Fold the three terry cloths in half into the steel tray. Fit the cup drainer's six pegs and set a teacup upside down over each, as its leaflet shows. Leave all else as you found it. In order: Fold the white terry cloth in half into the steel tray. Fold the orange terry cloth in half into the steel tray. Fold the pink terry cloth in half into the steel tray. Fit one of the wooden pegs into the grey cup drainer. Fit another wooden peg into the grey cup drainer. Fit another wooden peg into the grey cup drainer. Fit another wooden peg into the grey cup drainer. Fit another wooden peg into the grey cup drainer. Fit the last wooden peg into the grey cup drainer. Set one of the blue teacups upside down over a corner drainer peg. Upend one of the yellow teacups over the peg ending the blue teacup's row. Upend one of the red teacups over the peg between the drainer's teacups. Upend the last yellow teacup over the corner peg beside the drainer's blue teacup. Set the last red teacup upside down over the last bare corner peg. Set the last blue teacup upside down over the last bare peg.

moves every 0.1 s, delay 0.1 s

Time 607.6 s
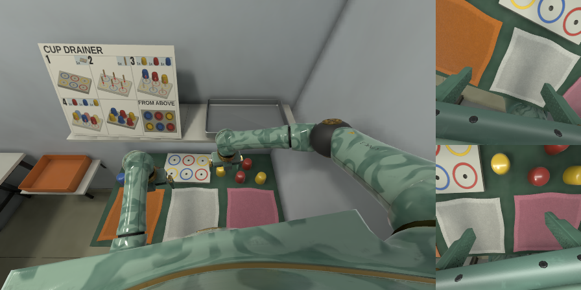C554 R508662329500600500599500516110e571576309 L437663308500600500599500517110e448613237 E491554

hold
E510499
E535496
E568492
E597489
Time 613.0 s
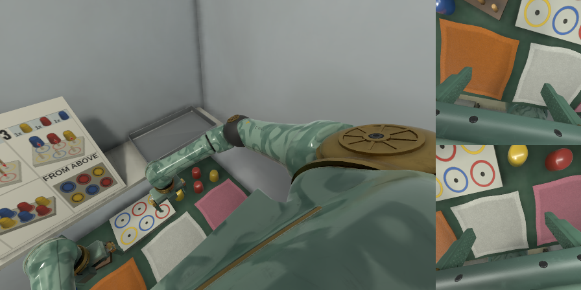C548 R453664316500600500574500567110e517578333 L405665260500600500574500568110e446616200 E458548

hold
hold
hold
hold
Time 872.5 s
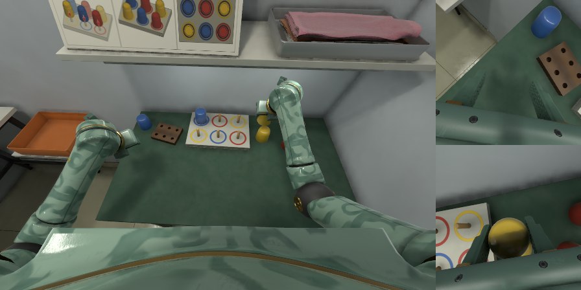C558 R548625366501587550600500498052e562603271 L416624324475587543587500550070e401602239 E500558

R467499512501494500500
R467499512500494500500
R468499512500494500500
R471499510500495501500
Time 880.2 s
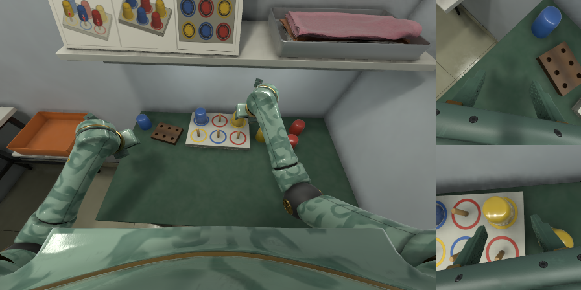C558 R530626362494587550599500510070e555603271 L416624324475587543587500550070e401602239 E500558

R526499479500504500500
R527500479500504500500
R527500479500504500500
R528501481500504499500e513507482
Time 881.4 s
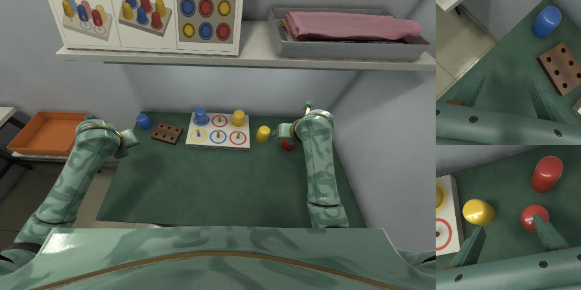C558 R568629341504586551600500492076e571611248 L416624324475587543587500550070e401602239 E500558

R522504492499503500500
R516503494500502500500
R512502496500502499500
R506501498
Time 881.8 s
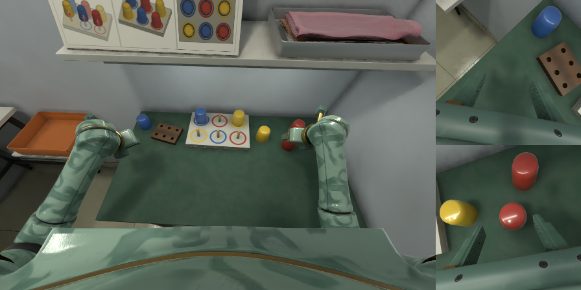C558 R577631337506586550599500488076e576611243 L416624324475587543587500550070e401602239 E500558

R502500499
hold
hold
R500503502
R501507504
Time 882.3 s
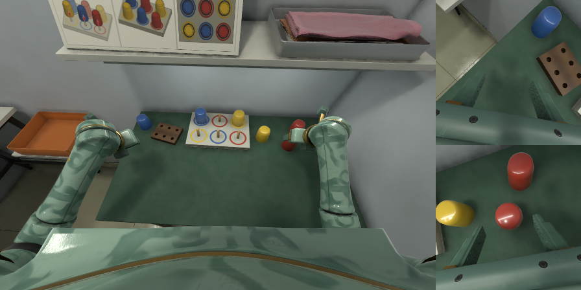C558 R578631337507586550599500487076e576611243 L416624324475587543587500550070e401602239 E500558

R501511506
R501513508500500501500
R501514509
R502513508
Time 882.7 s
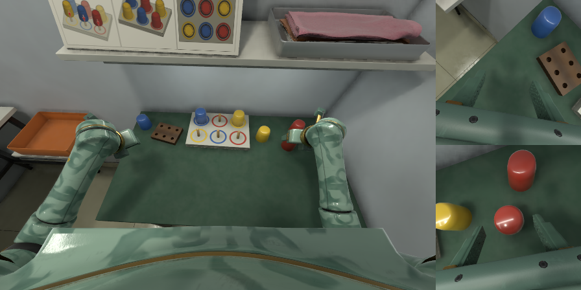C558 R578636340506586550599500487076e577611244 L416624324475587543587500550070e401602239 E500558

R502513507
R501512506
R501512507
R501512507
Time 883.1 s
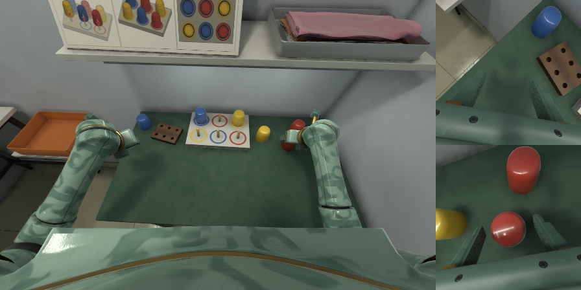C558 R579642343506587550599500487076e578610246 L416624324475587543587500550070e401602239 E500558

R500509505500500500500
R500506503
R500503501
hold
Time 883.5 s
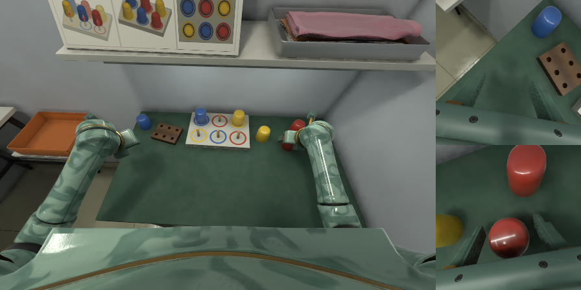C558 R579646346506587550599500487076e578610247 L416624324475587543587500550070e401602239 E500558

hold
R500500500500500500495
hold
R500499500500500500495
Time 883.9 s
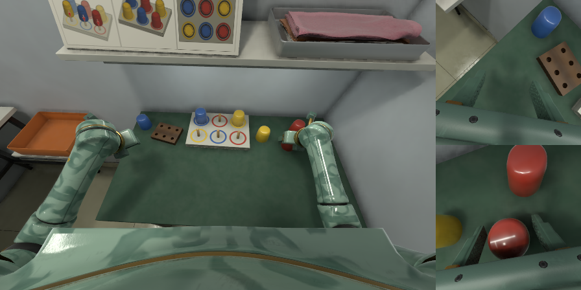C558 R579646346506587550599500487071e579610247 L416624324475587543587500550070e401602239 E500558

hold
R500499500500500500495
R500500500
R500500500500500500495
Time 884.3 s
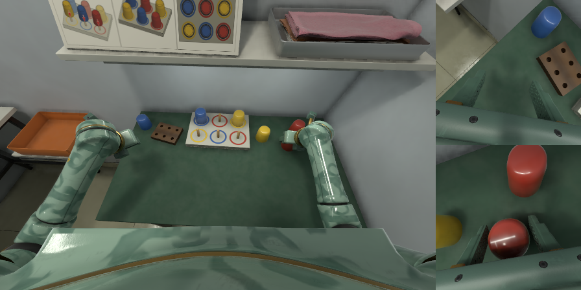C558 R579646346506587550599500487062e579610247 L416624324475587543587500550070e401602239 E500558

hold
R500499499500500500495
hold
R500500500500500500495
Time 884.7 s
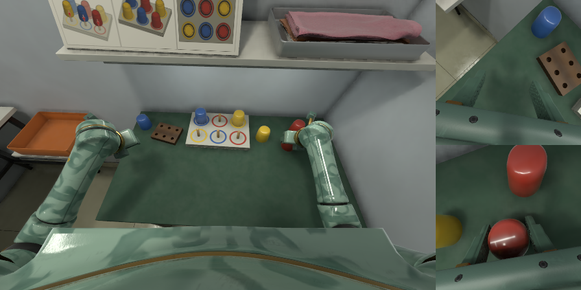C558 R579646346506587549599500487053e579610247 L416624324475587543587500550070e401602239 E500558

hold
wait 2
R500497500
R500494500
R500491500
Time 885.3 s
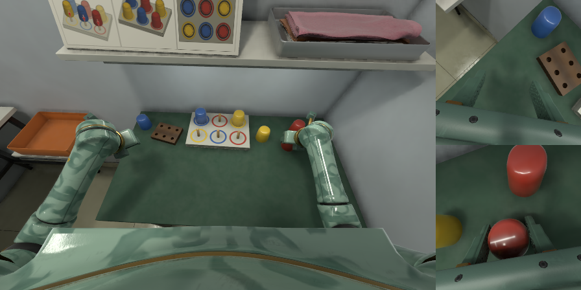C558 R579646346506587549599500487052e578610247 L416624324475587543587500550070e401602239 E500558

R500489499
R500486500
R500483500
R499480500
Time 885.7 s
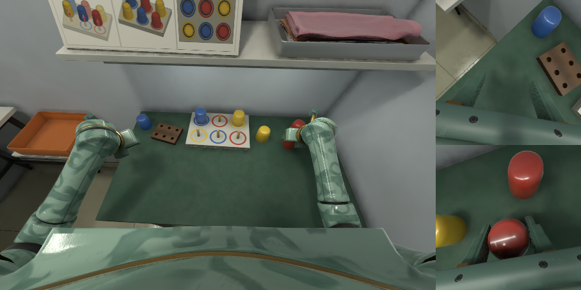C558 R579641346506587550599500487052e578610248 L416624324475587543587500550070e401602239 E500558

R498477500
R495476500
R491477501500499500500
R485479502500498500500
